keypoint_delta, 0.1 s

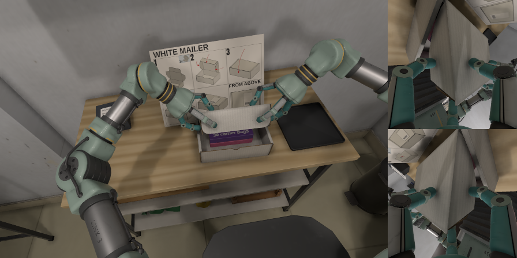R 176 536 446, -66 73 -18, 49 23 -84, 70, tips 0 -43 146, 37 21 147, -39 20 147. L -3 536 430, 67 74 -6, 33 -23 92, 70, tips 0 43 147, 37 -22 146, -39 -20 146. Base. Camera 695, -7 80 59, 100 8 0

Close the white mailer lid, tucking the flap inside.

R499510476507501519504518534t500500500i499499500m504500499 L505509478491499517492516532t500500500i501500500m504501501 B500500500
